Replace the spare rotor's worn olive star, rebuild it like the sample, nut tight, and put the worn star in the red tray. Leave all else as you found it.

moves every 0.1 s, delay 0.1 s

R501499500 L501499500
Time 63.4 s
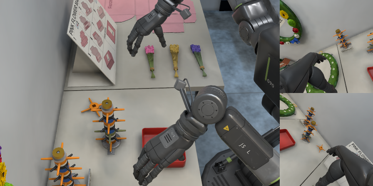C545 R505685486500600500407500463096t515488623i521606624m504606625r487607622l472604602e569633564 L510682367500600500593500538096t515512623i521394624m504394625r487393622l472396602e591672338

Rm500498500
Ri498500500m500481499r500489501l500498501
Ri496500500m500456485r500458494l502476507
Ri495500500m502444462r502436467l506446496
Rm502457456r503447447l507438468
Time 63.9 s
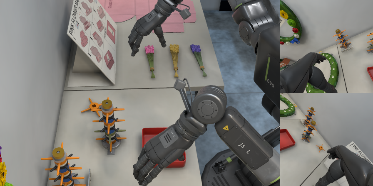C545 R505686487501600500407500463081t515488623i518606624m504563611r488565615l474579609e569633564 L510682367500600500593500538096t515512623i521394624m504394625r487393622l472396602e590672338

Ri498500500m502480467r502475452l504460454
Rm501495486
Rm500499493l501500485
Rm500500495r500500498l501500497
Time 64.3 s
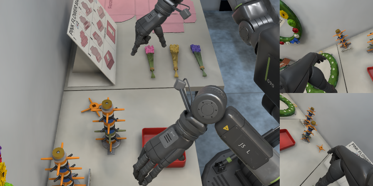C545 R505686487501600500407500463071t515488623i516605624m506543579r490540568l478539564e569633564 L510682367500600500593500538096t515512623i521394624m504394625r487393622l472396602e590672338

Rl501500498
R501498502500501500500
R499497505499502500500l500500498
R497496509497504500500l500500498
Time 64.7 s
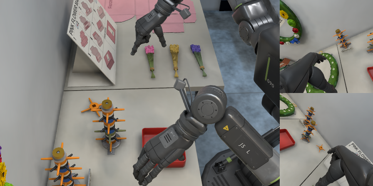C545 R505685487501600500407500463072t515488623i516605624m506543574r490540567l479539562e569633564 L510682367500600500593500538096t515512623i521394624m504394625r487393622l472396602e590672338

R496495513496506500500
R494495517496508500500e507509510
R493495520495509500500e508511511
R493495522494509499500e508515513
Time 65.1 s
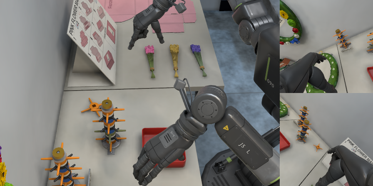C545 R502684493501600494404499472072t515488623i516605624m506543574r490540567l478539560e571637567 L510682367500600500593500538096t515512623i521394624m504394625r487393622l472396602e590672338

R493497524492510498500e508519514
R492499525491511498500
R492501525491512498500
R492503524490511497500
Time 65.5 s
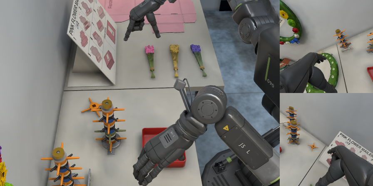C545 R499683502501598482401499486072t515488623i516605624m506543574r490540567l478539560e574645573 L510682367500600500593500538096t515512623i521394624m504394625r487393622l472396602e590672338

R492506522489511495500
R492509519489510494500e497533509
R492512514489509494500e495534507
R492514507489508493500e492536505
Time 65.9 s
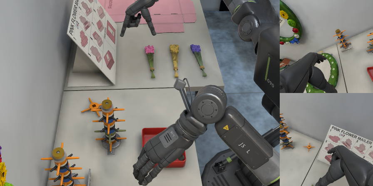C545 R495687510504594466400505501072t515488623i516605624m506543574r490540567l478539560e575658578 L510682367500600500593500538096t515512623i521394624m504394625r487393622l472396602e590672338

R491516501489507492500e487536501
R490517494489505491500e481536497
R490516486490503491500e476536493
R490514478492501492500e472533488
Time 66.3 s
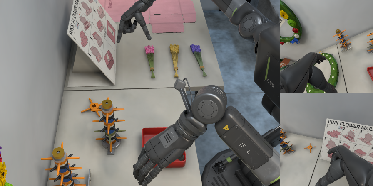C545 R491693510511586451402517508072t515488623i516605624m506543574r490540567l478539560e569672579 L510682367500600500593500538096t515512623i521394624m504394625r487393622l472396602e591672338

R490511471493500492500e469526483
R491508464495498492500e466519479 L502499499
R492504460497497493500e464512475
R493500457500496494500e463506472
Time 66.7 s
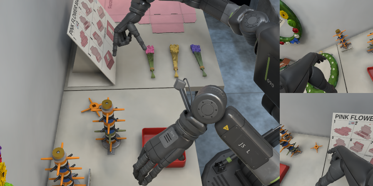C545 R487698497522579443405530505072t515488623i516605624m506543574r490540567l478539560e557683572 L510682367500600500593500538096t515512623i521394624m504394625r487393622l472396602e591672338

R495495455502495495500e463501468
R497492453504495496500e464493466
R499488454506495498500e467486465
R500485457508496500500e470479465
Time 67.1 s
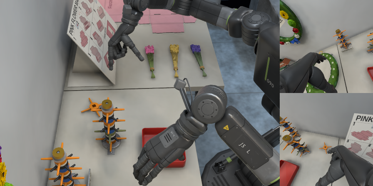C545 R485697479531580448407537500072t515488623i516605624m506543574r490540567l478539560e542684560 L510682367500600500593500538096t515512623i521394624m504394625r487393622l472396602e591672337

R501482460510496501500e474474465
R502480463511497503500e477470464
R503476467512499505500e482465465
R503476472513500506500e487466468
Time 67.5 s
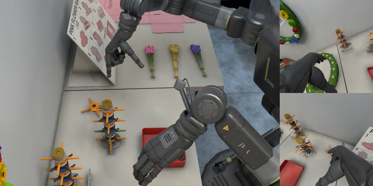C545 R485690463532587462406535500072t515488623i516605624m506543574r490540567l478539560e531674546 L510682367500600500593500538096t515512623i521394624m504394625r487393622l472396602e591672338

R503474476513501507500e491462468
R503474480512502507500e495463471
R503473484512503508500e500463474
R503474488511504508500e502465475
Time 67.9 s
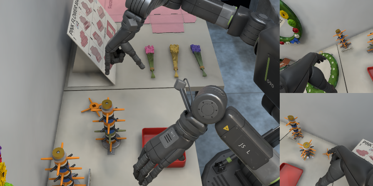C545 R485680455523595477404525507072t515488623i516605624m506543574r490540567l478539560e528659533 L510682367500600500593500538096t515512623i521394624m504394625r487393622l472396602e591672338

R502474491510504509500e504467477
R502475493510504508500e506471480
R502477495509504508500e507474483
R502479497507504507500e507478485
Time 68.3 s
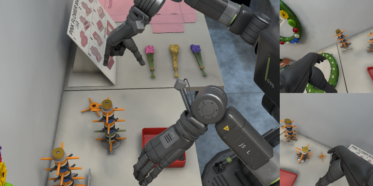C545 R485670452511599491402512516072t515488623i516605624m506543574r490540567l478539560e529645524 L510682367500600500593500538096t515512623i521394624m504394625r487393622l472396602e591672338

R502481499505504507500e507481489
R502484500505504505500e506485489
R502487500504503504500e505488491
R502492500502502503500e503493495
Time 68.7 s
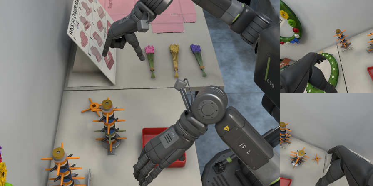C545 R485663451502600499402503522072t515488623i516605624m506543574r490540567l478539560e532637520 L510682367500600500593500538096t515512623i521394624m504394625r487393622l472396602e591672338

hold
R501497501
hold
R501499500
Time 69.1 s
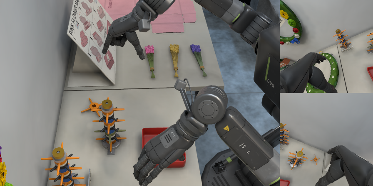C545 R485662451500600500403500523072t515488623i516605624m506543574r490540567l478539560e533635519 L510682367500600500593500538096t515512623i521394624m504394625r487393622l472396602e591672338

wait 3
R502498501
hold
R502498501
hold
hold
R497506492t500502500i500499500
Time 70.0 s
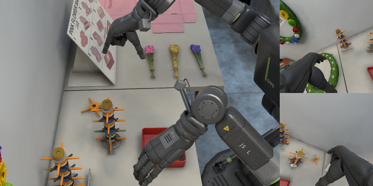C545 R485662451500600500403500523072t515488623i516605624m506543574r490540567l478539560e533635519 L510682367500600500593500538096t515512623i521394624m504394625r487393622l472396602e591672338

R492514483501500501500t500507501i499493501
R486524472t500512501i499489501
R482530466t500514501i500486501
R480534462t500515502i500485502m500500499r500501498l501500499
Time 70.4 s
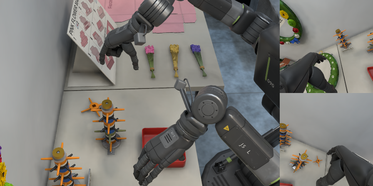C545 R481669444500600501403500523058t515497624i515596625m506543574r490540567l478539560e531637513 L510682367500600500593500538096t515512623i521394624m504394625r487393622l472396602e591672338

R480533463t500502500i500498500m500500501r500500499e492515462
R484528470t500504500i500497500m500500501e494514467
R489522478t501522498i502479498m500500498r500500499l500500498e496512475
R494516489t500500499i500500499m501500500r500500501l500500501e497509487
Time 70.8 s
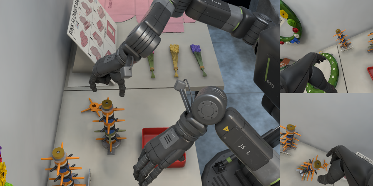C545 R473682429500600501403500523045t515505625i515588626m506543575r490540566l479539559e528643498 L510683367500600500593500538096t515512623i521394624m504394625r487393622l472396602e591672338

R498511497i500505500m501500500l500500501
R500506501t499488500i499513500m500500501r500500501l500500501
hold
hold
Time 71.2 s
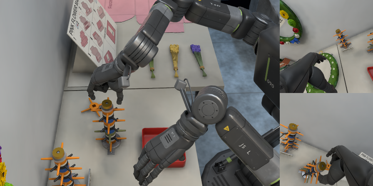C545 R472686428499600501403499523045t515506624i515588626m507543574r490540566l479539560e527645495 L510682367500600500593500538096t515512623i521394624m504394625r487393622l472396602e591672337

hold
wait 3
R501502501500499499500t500506500i500494500
R501507502t500511500i500489500
R501510502t500512500i500488500
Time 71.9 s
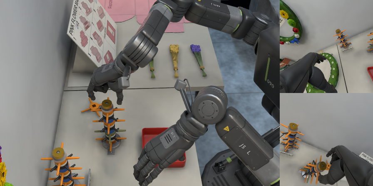C545 R472687428500600501403500522042t515508625i515586625m506543574r490540566l478539560e527646496 L510682367500600500593500538096t515512623i521394624m504394625r487393622l472396602e591672337

R501509501t500510500i500488500
R501506501t500509500i500488500
R501503501t500508500i500488500
Rt500509500i500488500
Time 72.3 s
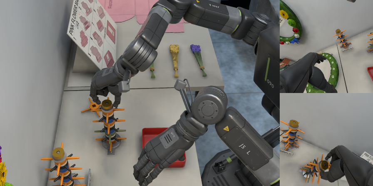C545 R472691428500600501402500522022t515520625i515571626m506543574r490540566l478539560e526647496 L510682367500600500593500538096t515512623i521394624m504394625r487393622l472396602e591672337

Rt500510500i500494500
Rt500503500i500497499
Rt501510497i502487496m500500499r500500499l501500499
R501500501500495500500t502520493i504477491m500500497r500500497l501500497
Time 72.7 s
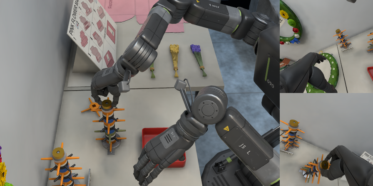C545 R472691428500600501402500522016t514525625i515567626m506543574r490540566l478539560e526648496 L510682367500600500593500538096t515512623i521394624m504394625r487393622l472396602e591672337

R501500501500487500500t503527490i505470488
R501499501500478500500m500500497r500500497
R502499501499469500500t503528491m500500497r500500497l501500497e497506527
R502499500499458500500m500500497
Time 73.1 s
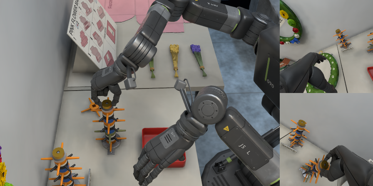C545 R472691428500600501400500500014t514526624i518565626m506544571r490540563l479539557e525649501 L510682367500600500593500538096t515512623i521394624m504394625r487393622l472396602e591672337

R502499500500451500500i502471488m500500497r500500497
R501499500500450500500m500500497r500500497l500500498
R501499501500456500500e496518514
R501499501499473500500m500500497r500501497l500501498
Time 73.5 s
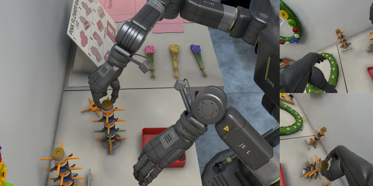C545 R472691428500600501421501439014t516526624i515565625m506544567r490540559l479539554e524654513 L510682367500600500593500538096t515512623i521394624m504394625r487393622l472396602e591672337

R501499501499489500500
hold
Rm500501498r500501499l500501499
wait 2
R501498501t500514496i502485495
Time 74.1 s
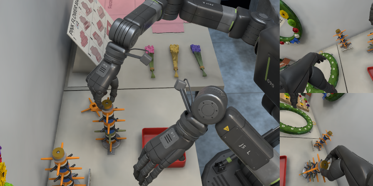C545 R472691428500600500432500427014t516526624i515565625m506545563r490541557l478541552e523657515 L510682367500600500593500538096t515512623i521394624m504394625r487393622l472396602e591672337

Rt500499500i500499500m500499501
Ri500501500l500499501
Rt500498500i500501500
R499499498t500498500i500501500
R495500495t500498500i500502500
R487501495t499493500i500508500m500500504r500499504l501500502
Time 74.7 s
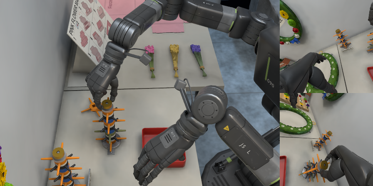C545 R471691427500600500432500427019t517521625i515568626m506544564r490541557l478540552e523657515 L510682367500600500593500538096t515512623i521394624m504394625r487393622l472396602e591672337

R481500496t498493500i500509500m500500506l500500503
R478500493t497498499m500500506
R482500487m500500506r500500505
R490499479t499508499l500500502
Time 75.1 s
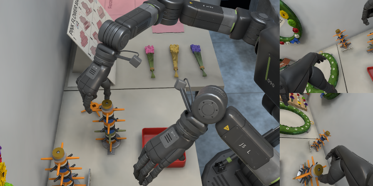C545 R464691425500600500432500427038t513507624i515576626m506543570r491540561l478540555e522658509 L510682367500600500593500538096t515512623i521394624m504394625r487393622l472396602e591672338

R500498474t502510500m500500503
R515498478t505510500m500500502r500500502e501495487
R527498488t507506500l500500502
R526498505t507501501
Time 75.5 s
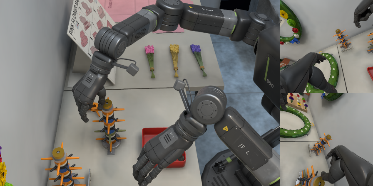C545 R465691417500600500432500427025t511520623i515577626m506543574r491540565l478540557e522658500 L510683367501600500593499538096t515512623i521394624m504394625r487393622l472396602e591672338

R517498518t504498501l501499503
R505499523t501497501
R496500522t497494501
R488500517t493493501
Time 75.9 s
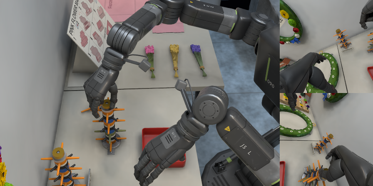C545 R471691423500600500432500427027t524518624i515577626m506543574r491540566l479539560e522657510 L511682367500600500593500538096t515512623i521394624m504394625r487393622l472396602e591672337

R482500511t489496500
R478501502t488502499
R480501491t488509499
R489499479t494512499
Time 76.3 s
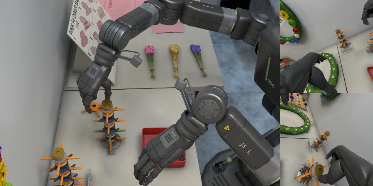C545 R464691425500600500431500427037t513508624i515577626m506543574r491540566l479539560e522658509 L510682367500600500593500537096t515512623i521394624m504394625r487393622l472396602e591672338

R500498474t499509499e500496471
R515497480t502506500
R525498491t504502500
R524498507t505498501
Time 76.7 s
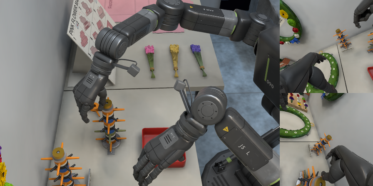C545 R465691416500600500432500427025t510520624i515577626m506543574r491540566l479539560e522657500 L510683366500600500593500538096t515512623i521394624m504394625r487393622l472396602e591672337

R516499519t505495501
R505499524t502493501
R496500523t498491501
R487500518t495492501
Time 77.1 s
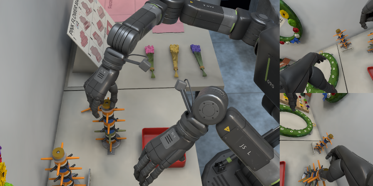C545 R471691422500600500432500427026t522519624i515577626m506543574r491540566l479539560e522657509 L510682367500600500593500538096t515512623i521394624m504394625r487393622l472396602e591672337

R481500511t491495500
R478500501t490502500
R481500490t491508499
R489499479t495511499
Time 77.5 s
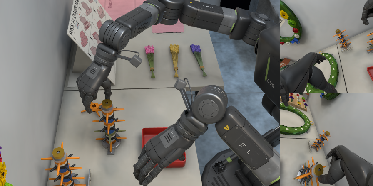C545 R464691425500600500431500427039t513506625i515577626m506543574r491540566l479539560e522658509 L510682367500600500593500537096t515512623i521394624m504394625r487393622l472396602e591672338

R500499474t500510499e501495472
R515498480t502507500e501494487
R525498491t505504500
R524499507t505500501
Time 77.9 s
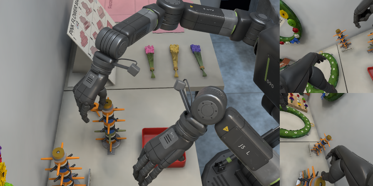C545 R465691416500600500432500427025t510520624i515577626m506543574r491540566l479539560e522657500 L510683367500600500593500538096t515512623i521394624m504394625r487393622l472396602e591672338

R515499519t504497501
R504499523t502494501
R496500523t498491501
R487500518t495491501
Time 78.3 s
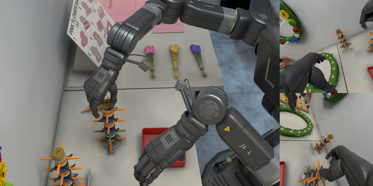C545 R471690422500600500432500427023t522522624i515577626m506543574r491540566l479539560e522657508 L510682366500600500593500538096t515512623i521394624m504394625r487393622l472396602e591672337

R481500512t490493500
R478500502t488500499
R480500491t489508499
R488499480t494511499
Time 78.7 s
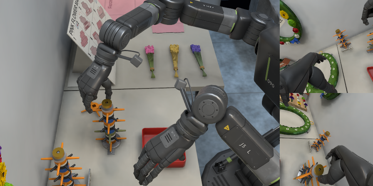C545 R463691425500600500431500427037t511508624i515577626m506543574r491540566l479539560e522658506 L510682367500600500593500537096t515512623i521394624m504394625r487393622l472396602e590672338

R499499474t499511500
R515498479t502507500e501496487
R525498491t504504500e501494504
R524498507t505501500e501494518
